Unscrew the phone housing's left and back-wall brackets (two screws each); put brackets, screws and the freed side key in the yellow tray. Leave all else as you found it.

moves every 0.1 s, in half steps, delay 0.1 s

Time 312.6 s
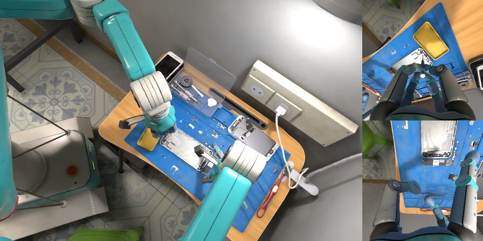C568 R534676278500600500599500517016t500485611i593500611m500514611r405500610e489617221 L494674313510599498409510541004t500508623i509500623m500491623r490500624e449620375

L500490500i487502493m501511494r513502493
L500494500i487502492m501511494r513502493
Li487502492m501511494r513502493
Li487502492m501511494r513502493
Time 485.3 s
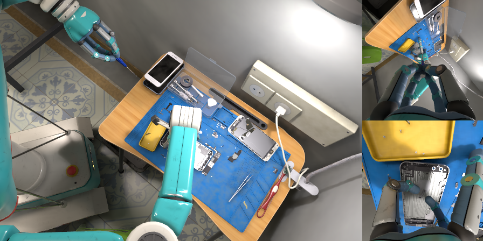C568 R507695307500600500596500529019t500484611i596500608m500516611r408500612e491627238 L461639350564570468541505591004t500508623i509500623m500491623r490500624e421645424

Rt500505500m500495500r496500496 Li488502493m501512493r513502493
Li488502493m501512493r513502493
Li488502493m501512493r513502493
Rt500504500m500496500 Li488502493m501512493r513502493
Rt500504501m500496501r497500497 Li488502493m501512493r513502493
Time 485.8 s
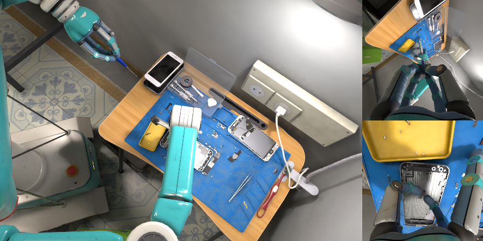C568 R507695307500600500596500529010t500488611i596500608m500512611r407500611e491627238 L461639350564570468540505591004t500508623i509500623m500491623r490500624e421645424

Rt500504501m500496501 Li488502493m501512493r513502493
Rt500504500m500496500 Li488502493m501512493r513502493
Rt500505500m500495500 Li488502493m501512493r513502493
Rt500501499m500498499 Li488502494m501512494r513502493
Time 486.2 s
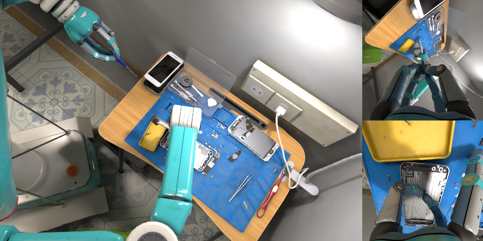C568 R507695307500600500596500529002t500493611i596500608m500508611r407500612e491627238 L461639350564570468541505591004t500508623i509500623m500491623r490500624e421645424

Rt500503497i497500503m500495496r498500498 Li488502494m501512494r513502493
Ri495500504m500494495r501500501 Li488502493m501512493r513502493
Rt500504497i495500504r503500502 Li488502493m502512493r513502493
Ri495500504r504500503 Li488502493m502512493r513502493
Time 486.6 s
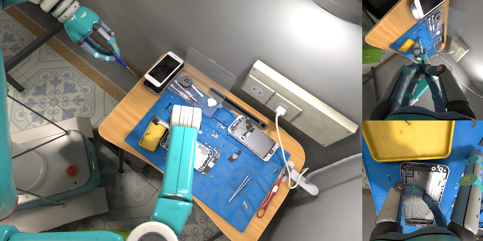C568 R507695307500600500596500529002t500493611i594500610m500508611r408500612e491627238 L461639350564570468540505591004t500508623i509500623m500491623r490500624e421645424

Ri495500504 Li488502493m502512493r513502493
Ri495500504r505500504 Li488502493m502512493r513502493
Li488502493m502512493r513502493
R499498499i494500504 Li488502493m502512493r513502493
R499492499 Li488502493m502512493r513502493
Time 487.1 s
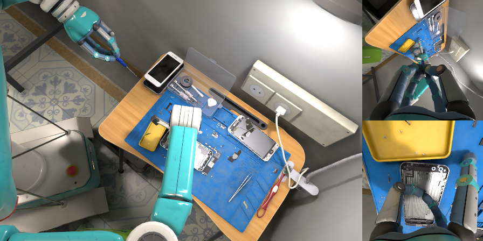C568 R507695307500600500596500529002t500493611i590500614m500508611r409500614e491627238 L461639350564570468541505591004t500508623i509500623m500491623r490500624e421645424

R500484500 Li488502493m502512493r513502493
R500480500 Li488502493m502512493r513502493
R500478500i496500502 Li488502493m502512493r513502493
R500478500 Li488502493m502512493r513502493
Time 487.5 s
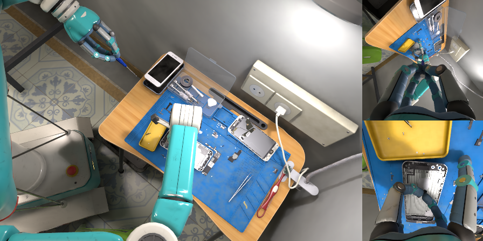C568 R507693307500600500596500529002t500493611i585500617m500508611r413500616e491626238 L461639350564570468540505591004t500508623i509500623m500491623r490500624e421645424

R500478500i496500502 Li488501493m502512493r513502493
R500480500i496500502 Li488501493m502512493r513501493
R499484499 Li488501493m502512493r513501493
R499490499 Li488501493m502512493r513501493
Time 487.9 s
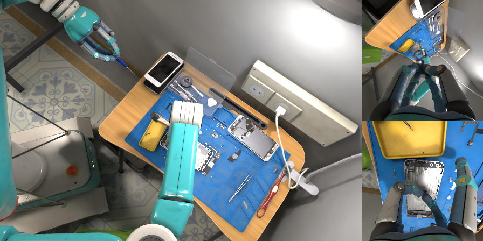C568 R507689307500600500596500529002t500493611i580500619m500508611r414500617e491624237 L461639350564570468541505591004t500508623i509500623m500491623r490500624e421645424

Li488501493m502512493r513501493
Li488501493m502512493r513501493
Li488501493m502512493r513501493
Li488501493m502512493r513501493
Li488501493m502512493r513501493
R497494500 Li488501493m502512493r513501493
R493490504500494500500 Li488501493m502512493r513501493
R487488506500484500500 Li488501494m502512493r513501493
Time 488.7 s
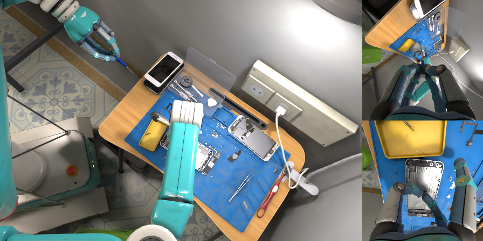C568 R507688307500600500596500529002t500493611i579500620m500508611r414500617e491623237 L461639350564570468541505591004t500508623i509500623m500491623r490500624e421645424

R477492510500474500500 Li488501494m502512493r513501493
R473496511500468500500 Li488501493m502512493r513501493
R468498513500466500500 Li488501493m502512493r513501493
R468496513500466500500e500494508 Li488501493m502512493r513501493
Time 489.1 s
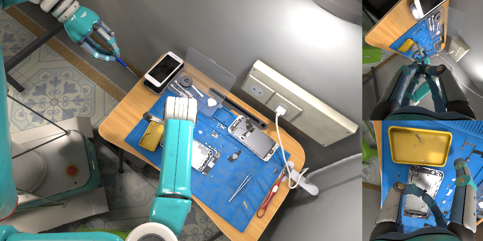C568 R503687309500600500590500545002t500493611i579500620m500508611r414500617e491623238 L461639350564570468541505591004t500508623i509500623m500491623r490500624e421645424

R468496513500466500500 Li488501493m502512493r513501493
R471498513500466500500 Li488501493m502512493r513501493
R470498514500466500500 Li488501493m502512493r513501493
R468496513500466500500 Li488501493m502512493r513501493
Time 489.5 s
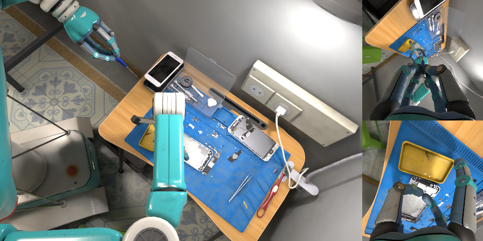C568 R497687312500600500575500566002t500493611i579500620m500508611r414500617e491622240 L461639350564570468541505591004t500508623i509500623m500491623r490500624e421644424

R468496513500466500500 Li488501493m502512493r513501493
R471498513500466500500 Li488501493m502512493r513501493
R470500514501466499500 Li488501493m502512493r513501493
R473506511501470499500 Li488501493m502512493r513501493
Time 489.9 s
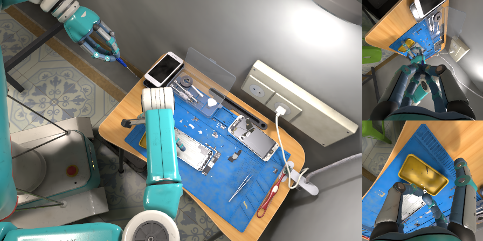C568 R490687315500600500556501583002t500493611i579500620m500508611r414500617e491623243 L461639350564570468541505591004t500508623i509500623m500491623r490500624e421644424

R481522506500480500500 Li488501493m502512493r513501493
R491532502 Li488501493m502512493r513501493
R497526500500498500500 Li488501493m502512493r513501493
R499512499 Li488501493m502512493r513501493
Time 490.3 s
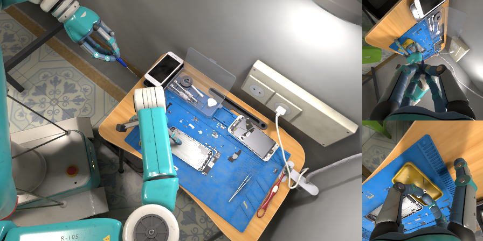C568 R486692316500600500543500590002t500493611i579500620m500508611r414500617e491626245 L461639350564570468540505591004t500508623i509500623m500491623r490500624e421644424

R500502500 Li488501493m502512493r513501493
Li488501493m502512493r513501493
Li488501493m502512493r513501493
Li488501493m502512493r513501493
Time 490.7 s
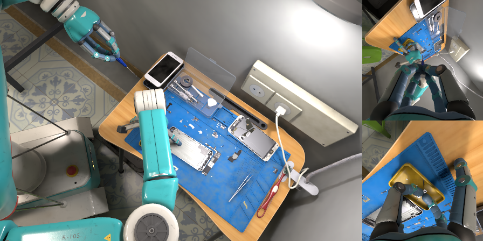C568 R486694316500600500543500590002t500493611i579500620m500508611r414500617e491627245 L461639350564570468541505591004t500508623i509500623m500491623r490500624e421644424

Rt500503498m500496498 Li488501493m502512493r513501493
Rt500501500m500499500 Li488501493m502512493r513501493
Rt500499500m500501500 Li488501493m502512493r513501493
Rt500497500m500503500 Li488501493m502512493r513501493
Rt500495500m500504500 Li488501493m502512493r513501493
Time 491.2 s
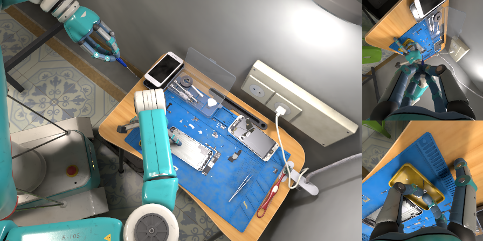C568 R486694316500600500543500590002t500493612i579500620m500508612r414500617e491627245 L461639350564570468541505591004t500508623i509500623m500491623r490500624e421644424

Ri507500496r496500497 Li488501493m502512493r513501493
Ri512500493m500502500r495500496 Li488501493m502512493r513501493
Ri513500491r496500497 Li488501493m502512493r513501493
Ri510500493r497500497 Li488501493m502512493r513501493
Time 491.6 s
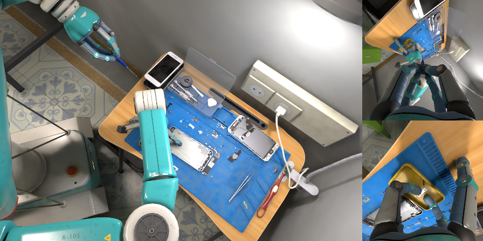C568 R486694316500600500543500590010t500488612i584500617m500512612r412500615e491627245 L461639350564570468541505591004t500508623i509500623m500491623r490500624e421644424

Ri507500495r497500497 Li488501494m502512494r513501493
Rr497500497 Li488501494m502512494r513501493
Ri502500498 Li488501493m502512493r513501493
Li488501493m502512493r513501493
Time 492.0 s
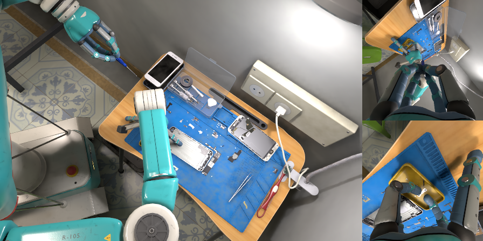C568 R486694316500600500543500590011t500488611i595500610m500512612r412500615e491627245 L461639350564570468541505591004t500508623i509500623m500491623r490500624e421644424

R499490499t500495500i502500498m500506500e500490500 Li488501493m502512493r513501493
R499470499t500486500i503500497m500514500e501480499 Li488501493m502512493r513501493
R507456496499498501500t500481501m500521503e503474494 Li488501493m502512493r513501493
R534462478494492503500t500481507m500526512 Li488501493m502512493r513501493
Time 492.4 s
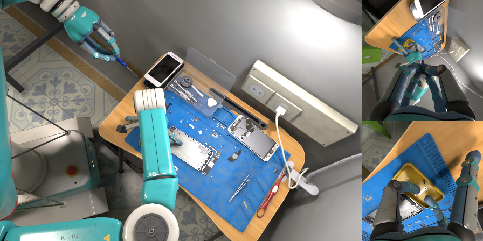C568 R486691316500600500543500590020t500483612i594500611m500517611r412500615e491625245 L461639350564570468541505591004t500508623i509500623m500491623r490500624e421644424

R556474463493488504500t500480511m500522511 Li488501493m502512493r513501493
R561488461493488504500 Li488501493m502512493r513501493
R551500467491488502500 Li488501493m502512493r513501493
R537502475493492501500t500498501 Li488501493m502512493r513501493
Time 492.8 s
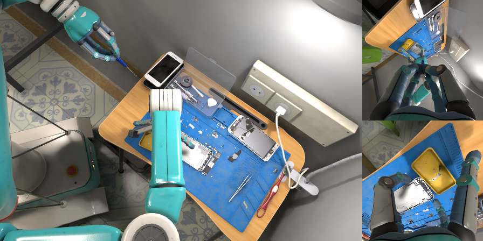C568 R496686310498600496536505593071t500458622i594500611m500543623r412500615e491621241 L461639350564570468540505591004t500508623i509500623m500491623r490500624e421645424

R522500486496496501500 Li488501493m502512493r513501493
R510498493t500499500 Li488501493m502512493r513501493
Lm502512493r513501493
Lm502512493r513501493
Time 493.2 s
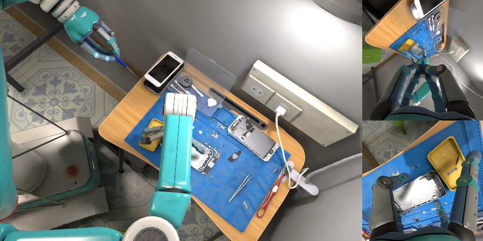C568 R502686306497600492532509594075t500456623i594500611m500544623r412500615e491622240 L461639350564570468540505591004t500508623i509500623m500491623r490500624e421645424

Lm502512493r513501493
Lm502512493r513501493
Lm502512493r513501493
Lm502512493r513501493
Lm502512493r513501493
Lm502512493r513501493
Lm502512493r513501493
Lm502512493r513501493
Lm502512493r513501493
Lm502512493r513501493
Lm502512493r513501493
Lm502512493r513501493
Lm502512493r513501493
Lm502512493r513501493
Lm502512493r513501493
Li488501494m502512494
Lm502512494
R499500499 Lm502512493
R497508497 Lm502512493
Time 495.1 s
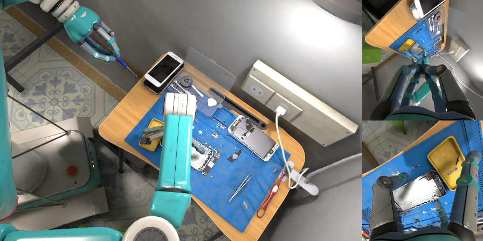C568 R502686306497600492532509594076t500455623i594500611m500544623r412500615e491621240 L461639350564570468540505591004t500508623i509500623m500491623r490500624e421645424

R499514496 Lm502512493
R499514499 Lm502512493
R500510500 Lm502512493
R499506499 Lm502512493
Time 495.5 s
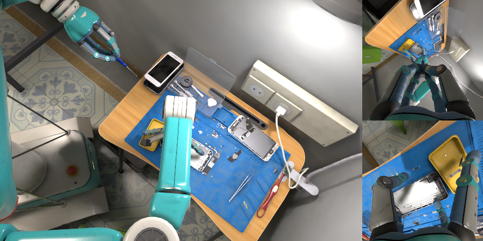C568 R502689306497600492532509594076t500455623i594500611m500544623r412500615e491623240 L461639350564570468540505591004t500508623i509500623m500491623r490500624e421645424

R499504499 Lm502512493
R497502494 Lm502512493
R498500489 Li488500493m502512493
R497500484 Lm502512493
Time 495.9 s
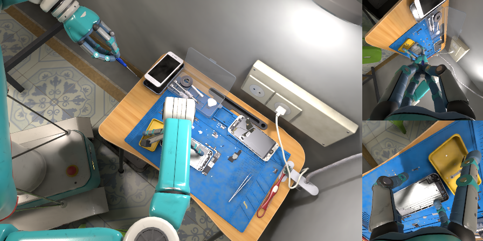C568 R502690306497600492532508594075t500455623i594500611m500544623r412500615e491624239 L461639350564570468541505591004t500508623i509500623m500491623r490500624e421645424

R496496487 Lm502512493
R496496487 Lm502512493
R499496487 Lm502512493
R499496487 Lm502512493
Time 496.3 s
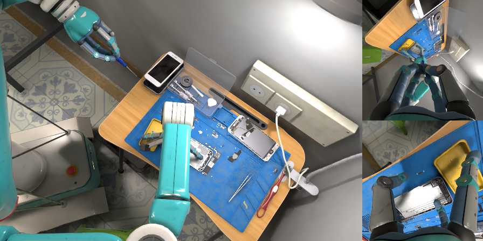C568 R501691303497600492532509594076t500455623i594500611m500545623r412500615e491624237 L461639350564570468541505591004t500508623i509500623m500491623r490500624e421645424

R496496487 Lm502512493
R496498487 Lm502512493
R496498487 Lm502512493
R496498487 Lm502512493
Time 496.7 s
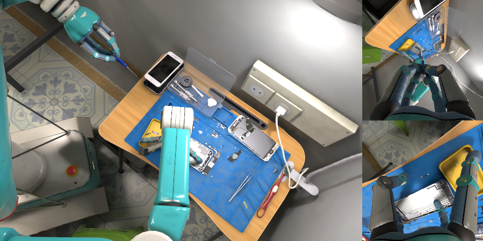C568 R501691300497600492532509594076t500455623i594500611m500545623r412500615e491623234 L461639350564570468541505591004t500508623i509500623m500491623r490500624e421645424

R498496489e499492490 Lm502512493
Lm502512493
R499494499 Lm502512493r512500493
R500490500 Lm502512493
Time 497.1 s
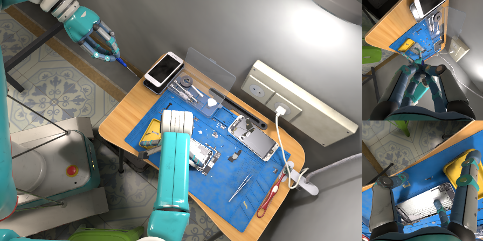C568 R500691298497600492532509594076t500455623i594500611m500545623r412500615e491622232 L461639350564570468541505591004t500508623i509500623m500491623r490500624e421644424

R500484500 Lm502512493
R500486500 Lm502512493
Lm502512493
Lm502512493
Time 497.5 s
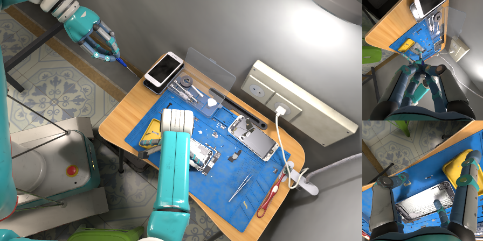C568 R500689298497600492532509594076t500455623i594500611m500545623r412500615e491621232 L461639350564570468541505591004t500508623i508500623m500491623r490500623e421644424

Lm502512493
R499496501500502500500t500506496i502500498m500494496r492500493 Lm502512493
R498498504501508499500t500510492m500488490 Lm502512493
R501498507501518499500t500512489m500487489 Lm502512493
R504498510501528499500t500512492m500488492 Lm502512493
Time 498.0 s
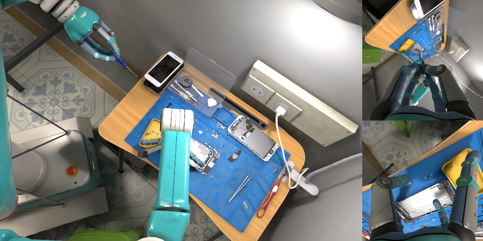C568 R501689298497600492535508593064t500461620i594500611m500539619r409500613e491622232 L461639350564570468540505591004t500508623i508500623m500491623r490500623e421644424

R505498514503534497500m500489496 Lm502512493
R505498514503536497500t500505498m500489498 Lm502512493
R504498513503538497500m500488499 Lm502512493
R504498513503538497500t500503499m500495500 Lm502512494
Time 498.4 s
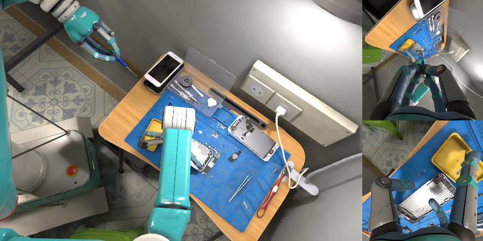C568 R502689301497600495555506583038t500473612i593500611m500525611r408500612e491623234 L461639350564570468540505591004t500508623i508500623m500491623r490500623e421644424

R505498514502536496500t500505500m500495500 Lm502512494
R505498514502536496500t500507500m500497500e501498513 Lm502512494
R505498514503536497500t500505500e501498510 Lm502512493
R505498514503536497500t500504500e500500508 Lm502512493
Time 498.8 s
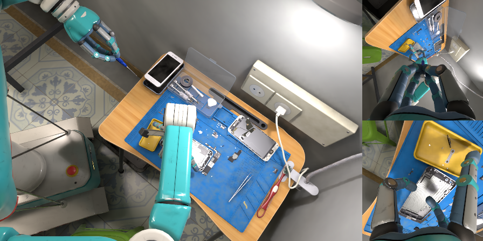C568 R503689304498600497576504565026t500478611i593500611m500518611r407500612e491623235 L461639350564570468540505591004t500508623i508500623m500491623r490500623e421644424

R504500513503536497500t500504500 Lm502512493
R502498511503532497500t500500499m500498499 Lm502512493
R502498509501524499500t500504497i501500499m500492495r498500498 Lm502512493
R501496507501516499500t500501499i503500497m500499499r496500497 Lm502512493
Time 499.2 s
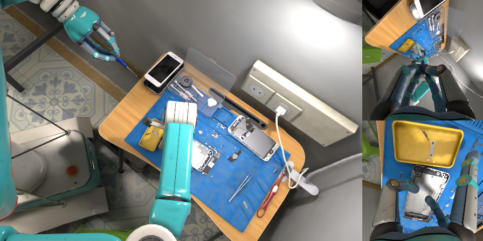C568 R504690307499600499590501543020t500482611i593500611m500516611r407500612e491623237 L461639350564570468541505591004t500508623i508500623m500491623r490500623e421644424

R501496504501510499500t500505498i501500499m500494497r498500498 Lm502512493
Rt500500502i503500497m500504503r496500497 Lm502512493
Ri502500498 Lm502512494
Rt500499502 Lm502512494
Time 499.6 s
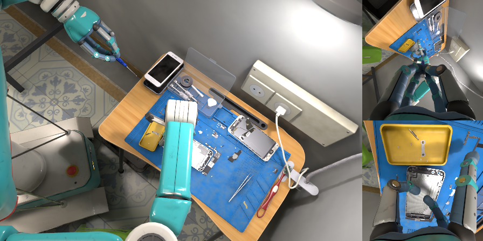C568 R504690308500600500594500535013t500485609i592500612m500511609r407500612e491624238 L461639350564570468541505591004t500508623i508500623m500491623r490500623e421644424

Ri502500498m500502501r497500497 Lm502512494
Ri504500496 Lm502512493r512500494
Lm502512493
Rr498500498 Lm502512493
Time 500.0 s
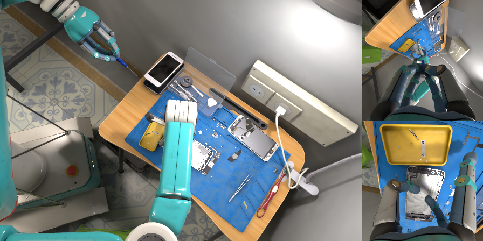C568 R504690308500600500594500535018t500484611i591500613m500515611r406500611e491624238 L461639350564570468541505591004t500508623i508500623m500491623r490500624e421644424

Rr498500498 Lm502512493
Lm502512493
Rr498500498 Lm502512493
R500492497 Lm502512493
R511480488r498500498 Lm502512493
R525470474 L502500496501500501500m502512493
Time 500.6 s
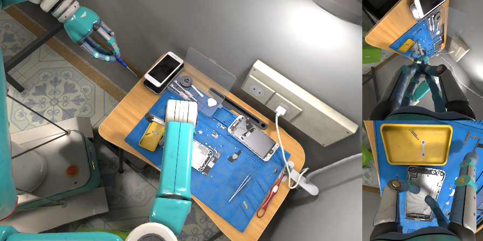C568 R504689308500600500594500535018t500484611i592500612m500515611r408500612e491624237 L461639350564570468541505591004t500508623i508500623m500491623r490500624e421644424

R551472452r498500498 L515510487503500506500m502512493
R567480437r498500498 L530522476505500509500m502512493
R564488437r498500498 L544532463506500513500m502512493
R552490450e497490473 L553540454508500515500m502512493
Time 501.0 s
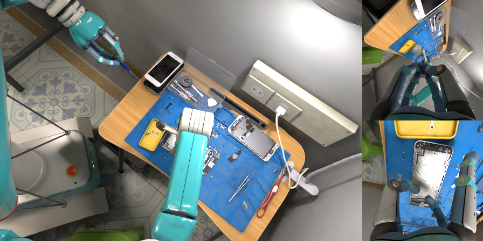C568 R514685299500600500594500535018t500484611i592500612m500515611r409500613e491621230 L465642347561573469540505591004t500508623i508500623m500491623r490500624e424645421

R537492464 L556544452508500515500m502512493
R522492477r496500497 L558544453508500515500t501492495i487500493m502512493r513500493
L558542453508500515500i488500493m502512493
L556542452509500516500i487500493m502512493
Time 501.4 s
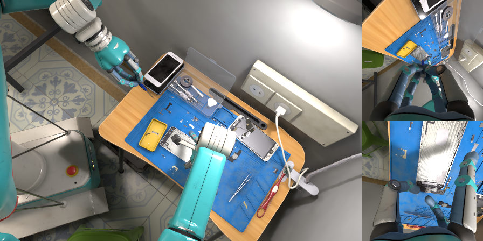C568 R523683290500600500594500535018t500484611i592500612m500515611r410500614e490620226 L477652338552581474540504592004t500508623i508500623m500491623r490500624e432646410

Rr497500497 L556542452509498516500t501491495i486500492m502514492r515500492
Rr497500497 L556542452508498515500t501489494i484500491m502516491r517500491
R500496500r497500497 L556544455508500515500i484500490m502517490r518500490
L552546459506500513500m502517490
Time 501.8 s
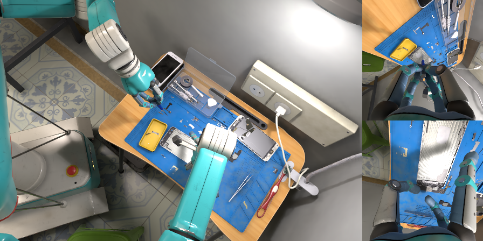C568 R523683290500600500594500535018t500484611i592500612m500515611r407500612e490620226 L489662327542588479539503592003t500508622i508500623m500491623r491500624e439645397

L540546469504500507500m502517490
L524540481m502517490
L512526492500500500500t501490494m502516491r516500490
L504512496t501493496i488500493m502512493r512500493
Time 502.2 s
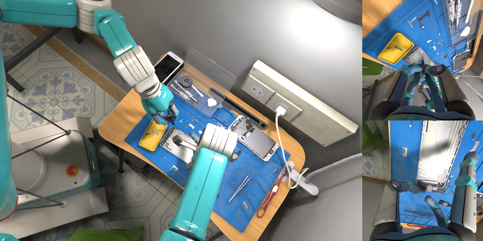C568 R523683290500600500594500535018t500484611i592500612m500515611r407500611e490620226 L498673321536592482539502592003t500508623i508500623m500491623r491500624e442646388

L501504499m502512493
Lm502512493
Lm502512493
Lm502512493
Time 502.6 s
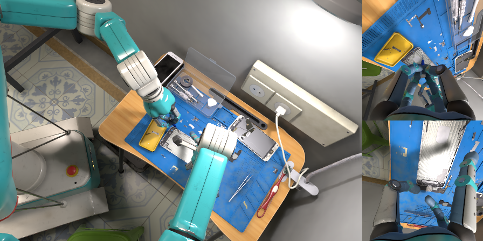C568 R523683290500600500594500535018t500484611i592500612m500515611r407500611e490619226 L498675320536592482539503592004t500508623i508500623m500491623r490500624e442647387

Lm502512493
Lm502512493
Lm502512493
L499498501m502512493
L499500501m502512493
L499502501m502512493
L499502499m502512493r512499493
L499500499i488499493m502512493r512499493
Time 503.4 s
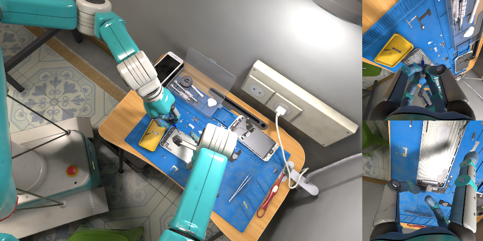C568 R523683290500600500594500535018t500484611i592500612m500515611r407500611e490620226 L498676321536592482539503592004t500508623i508500623m500491623r490500624e442647388

Li488499493m502512493r512499493
Li488499493m502512493r512499493
Li488499493m502512493r512499493
Li488499493m502512493r512499493
Li488499493m502512494
Li488499493m502512494r512499494
Li488499493m502512493
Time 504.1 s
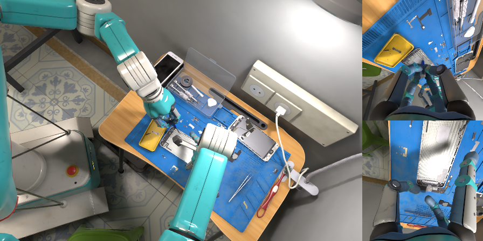C568 R523683290500600500594500535018t500484611i592500612m500515611r407500611e490620226 L498676320536592482539503592004t500508623i508500623m500491623r490500623e442647387

L497498497i488499493m502513493r512499494
L496498496i488499493m502513493r513499493
L495496494i488499493m502512493r513499493
L495496491i488499493m502512493r513499493
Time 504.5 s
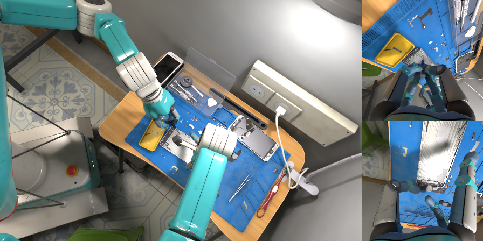C568 R523683290500600500594500535018t500484611i592500612m500515611r407500611e490620226 L498676320536592482539503592004t500508623i508500623m500491623r490500624e442647387

L495496488i488499493m502512493r513499493
L495498488i488499493m502512493r513499493
L494498487i488499493m502512493r513499493
L495496486i488499493m502512493r513499493
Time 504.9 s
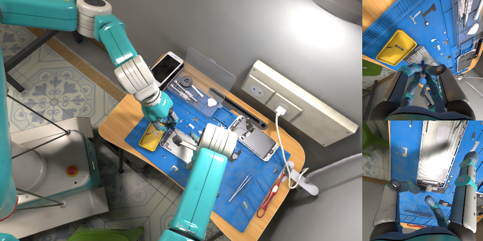C568 R523683290500600500594500535018t500484611i592500612m500515611r407500611e490620226 L497676318536592482539503592004t500508623i508500623m500491623r490500624e442647386

L497496484i488499493m502512493r513499493
L498498486i488499493m502512493r513499493
L498498486i488499493m502512493r513499493
L496496487i488499493m502512493r513499493
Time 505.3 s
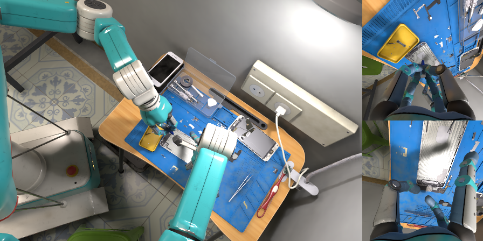C568 R523683290500600500594500535018t500484611i592500612m500515611r407500611e490620226 L497676315536592482539503592004t500508623i508500623m500491623r490500624e443647384

L498496489i488499493m502512493r513499493
L499498490i488499493m502512493r513499493
L499498493i488499493m502512493r513499493
Li488499493m502512493r513499493
